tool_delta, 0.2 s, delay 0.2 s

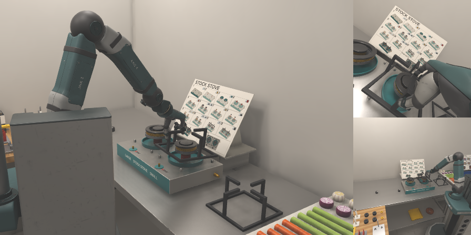R 1 491 1392, -1 98 21, 83 -11 55, 42, tips 16 7 125, 16 85 125, 6 45 63. Base. Camera 695, 0 29 96, 100 -1 0

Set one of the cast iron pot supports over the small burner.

R497500500498499499485t500536493i503466493m500500500 B500500500
